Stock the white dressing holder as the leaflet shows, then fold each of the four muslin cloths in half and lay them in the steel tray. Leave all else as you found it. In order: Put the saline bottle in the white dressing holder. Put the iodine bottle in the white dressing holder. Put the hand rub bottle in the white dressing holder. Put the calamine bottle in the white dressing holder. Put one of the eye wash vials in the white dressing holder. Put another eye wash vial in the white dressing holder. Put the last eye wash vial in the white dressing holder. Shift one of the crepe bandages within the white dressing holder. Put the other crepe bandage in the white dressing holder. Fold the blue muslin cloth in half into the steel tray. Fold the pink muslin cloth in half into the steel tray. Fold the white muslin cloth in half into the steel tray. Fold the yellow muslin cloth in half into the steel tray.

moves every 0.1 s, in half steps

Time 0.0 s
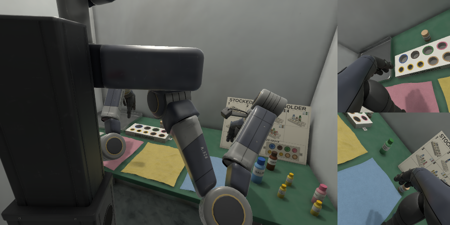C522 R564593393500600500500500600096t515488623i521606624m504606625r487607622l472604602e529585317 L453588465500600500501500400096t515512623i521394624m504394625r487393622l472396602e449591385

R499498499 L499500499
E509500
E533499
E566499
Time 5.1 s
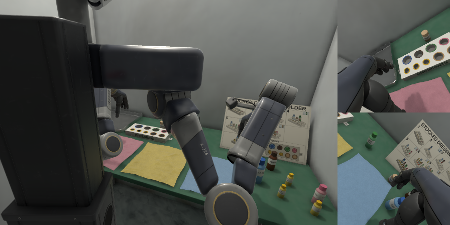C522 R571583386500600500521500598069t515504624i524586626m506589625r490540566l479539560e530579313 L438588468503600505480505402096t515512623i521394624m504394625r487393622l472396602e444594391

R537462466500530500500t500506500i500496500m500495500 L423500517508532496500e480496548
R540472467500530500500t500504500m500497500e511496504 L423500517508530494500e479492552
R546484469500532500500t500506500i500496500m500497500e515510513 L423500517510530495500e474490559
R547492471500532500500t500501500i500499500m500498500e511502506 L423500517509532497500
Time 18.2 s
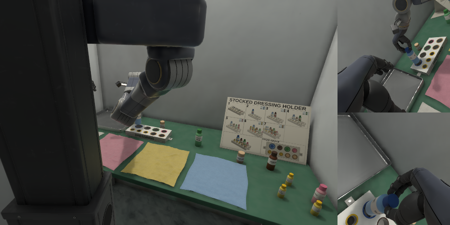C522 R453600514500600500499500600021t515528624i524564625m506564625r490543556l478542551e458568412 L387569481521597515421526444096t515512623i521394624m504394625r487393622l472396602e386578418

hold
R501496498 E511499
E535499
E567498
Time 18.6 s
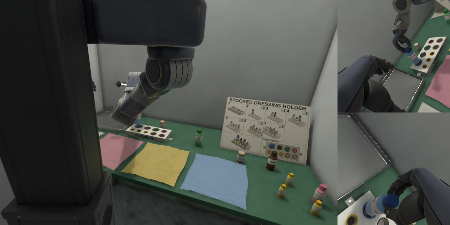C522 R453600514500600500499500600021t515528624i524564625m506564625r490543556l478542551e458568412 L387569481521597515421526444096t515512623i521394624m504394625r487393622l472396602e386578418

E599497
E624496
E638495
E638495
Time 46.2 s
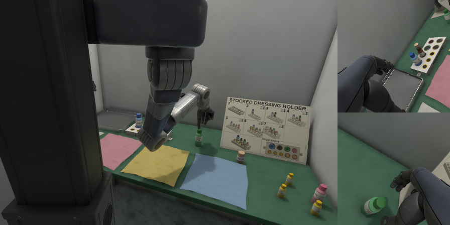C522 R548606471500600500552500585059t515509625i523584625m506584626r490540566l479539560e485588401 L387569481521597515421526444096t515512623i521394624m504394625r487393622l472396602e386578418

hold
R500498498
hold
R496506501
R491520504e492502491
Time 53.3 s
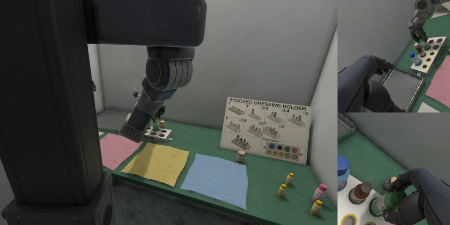C522 R483614504500600500534500594030t515522624i524567625m506567625r490543556l478542551e468581403 L387569481521597515421526444096t515512623i521394624m504394625r487393622l472396602e386578418

hold
hold
hold
R499498496
R499500496
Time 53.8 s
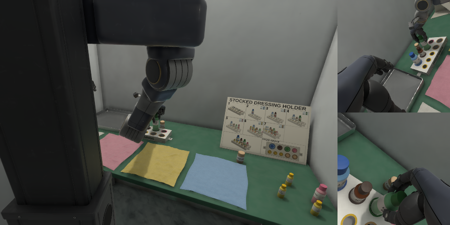C522 R483614504500600500534500594030t515522624i524567625m506567625r490543556l478542551e468581403 L387569481521597515421526444096t515512623i521394624m504394625r487393622l472396602e386578418

R502502498
R502504498
R502504498
R500504498
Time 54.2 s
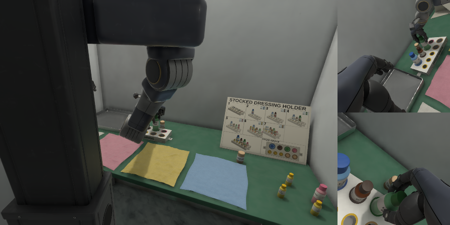C522 R483615504500600500534500594030t515522624i524567625m506567625r490543556l478542551e468582403 L387569481521597515421526444096t515512623i521394624m504394625r487393622l472396602e386578418

R502504498
R502504498
R502502498
hold
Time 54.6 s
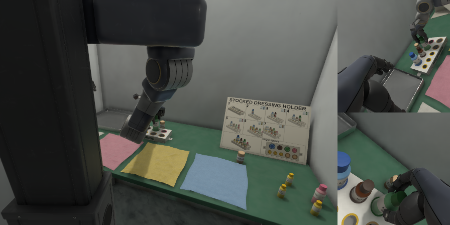C522 R483617504500600500534500594030t515522624i524567625m506567625r490543556l478542551e469582402 L387569481521597515421526444096t515512623i521394624m504394625r487393622l472396602e386578418

hold
R502504498
R502508498t500518496
R502510498
R502510498
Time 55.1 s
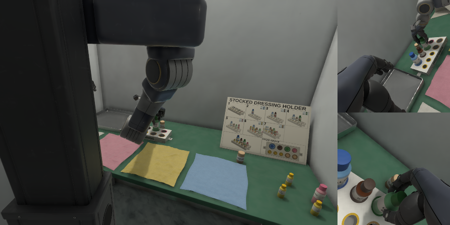C522 R483618504500600500534500594030t515522624i524567625m506567625r490543556l478542551e469582402 L387569481521597515421526444096t515512623i521394624m504394625r487393622l472396602e386578418

R502510498
R502510498
R500510498
R500510498
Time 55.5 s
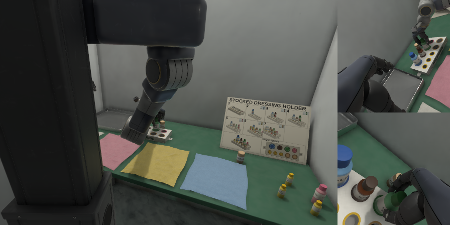C522 R483621504500600500534500594030t515522624i524567625m506567625r490543556l478542551e469583402 L387569481521597515421526444096t515512623i521394624m504394625r487393622l472396602e386578418

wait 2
R502502498t501514497i499494498m500493497
Rt500505499i500498499m500498499
Rt500499500i500501500m500501500
Rt500498500i500502500m500502500
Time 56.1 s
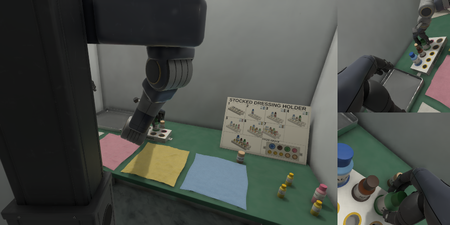C522 R482622504500600500534500594033t515520624i524568625m506569625r490543556l478542551e470583401 L387569481521597515421526444096t515512623i521394624m504394625r487393622l472396602e386578418

Rt500497500i500503500m500503500
Rt500496500i500504500m500504500
Rt500490500i500512500m500513500r500500503l500498504
Rt500493500m500511500r500499504l500499503
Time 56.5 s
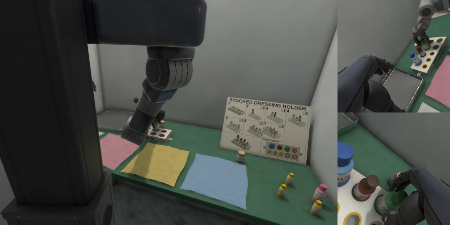C522 R483622504500600500534500594049t515513624i524577625m506578625r490542558l478540553e470583401 L387569481521597515421526444096t515512623i521394624m504394625r487393622l472396602e386578418

Rr500498507l501498506
Rr500499504l501500503
Rr500501503l500500503
Rr500500502l500500502
Rr500500502
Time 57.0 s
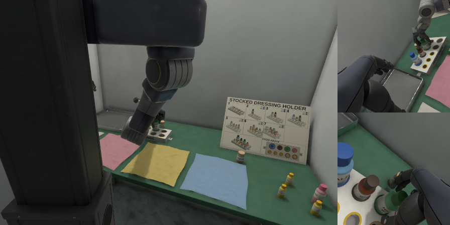C522 R483622504500600500534500594056t514511624i524581625m506582625r490541564l478540558e470583401 L387569481521597515421526444096t515512623i521394624m504394625r487393622l472396602e386578418

hold
Rr500499501l501500501
R502494498r500499501
R502470498r500499501
R500444498e484486511
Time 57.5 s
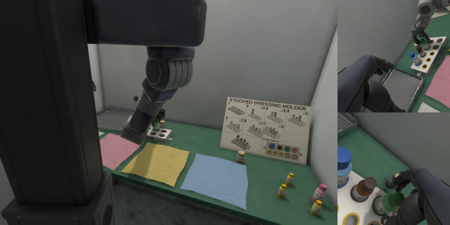C522 R483618504500600500534500594056t515511624i524581625m506582625r490540566l479540559e469582402 L387569481521597515421526444096t515512623i521394624m504394625r487393622l472396602e386578418

R499432496e480482514
R504434491e486484513
R519442476500504500500e493494504
R536454458500510500500
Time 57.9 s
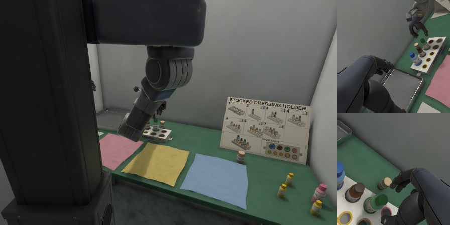C522 R485604500500600500536500593056t515511624i524581625m506582625r490540566l479540559e466580403 L387569481521597515421526444096t515512623i521394624m504394625r487393622l472396602e386578418

R555474440500516500500
R562490434500518500500
R540498457
R513500485
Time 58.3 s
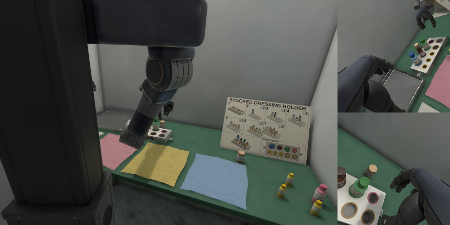C522 R495602490500600501544499590056t515511624i524581625m506582625r490540566l479540559e469584397 L387569481521597515421526444096t515512623i521394624m504394625r487393622l472396602e386578418

hold
hold
hold
hold
R504498497
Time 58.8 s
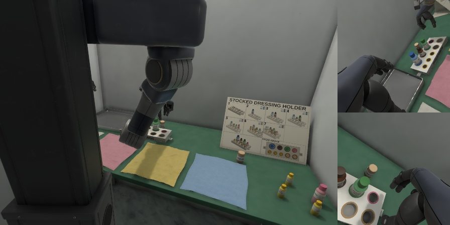C522 R494602490500600500544500590056t515511624i524581625m506582625r490540566l479540559e469584397 L387569481521597515421526444096t515512623i521394624m504394625r487393622l472396602e386578418

R504500497
hold
hold
hold
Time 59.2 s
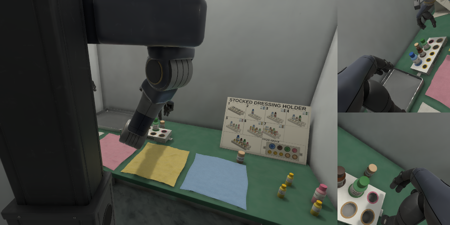C522 R495602490500600500544500590056t515511624i524581625m506582625r490540566l479540559e469584397 L387569481521597515421526444096t515512623i521394624m504394625r487393622l472396602e386578418

R530498465500510500500t501502500i500499500m500499500
R560496435500518500500t501507499i500497500m500497499r500500499
R570496422500520502500t500503500m500497500r500500501
R570498422500518502500t500504500r499500500
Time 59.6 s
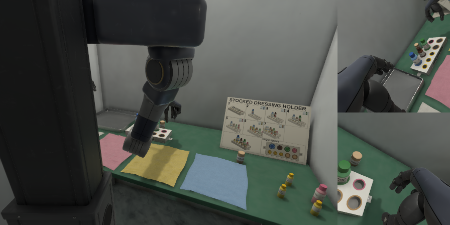C522 R507602477500600501555499583049t515515624i524579625m506580625r490540566l479540559e474589391 L387569481521597515421526444096t515512623i521394624m504394625r487393622l472396602e386578418

R570498424500520500500t500509500i500494500m500495500r500500498l500500498
R569498427498520500500t500502500i500499500m500499500r500501500l500499500e527516464
R567498427498520500500t500507499i500496500m500496499r500500499l500500499e529514463
R568498425500520500500t500496500i500502500m500501500r500500501l500500501e539516459
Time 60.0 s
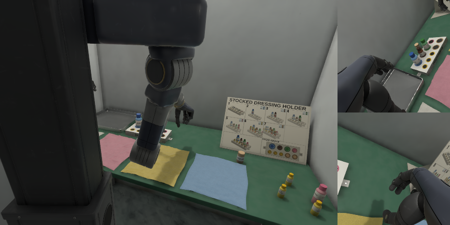C522 R522601461500600501567500574039t515522624i524575625m506576625r490540565l479539558e481593381 L387569481521597515421526444096t515512623i521394624m504394625r487393622l472396602e386578418

R568498425500520500500l500500501e546514456
R569498427498520500500r500500501
R573500430498520500500
R576502433500520500500
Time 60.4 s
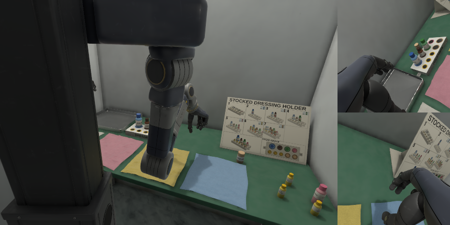C522 R537601445500600500578500563045t515517624i524577625m506578625r490540566l478539559e492596371 L387569481521597515421526444096t515512623i521394624m504394625r487393622l472396602e386578418

R579502437500520500500
R581502438500522500500
R582502440500522498500
R580502441500522498500
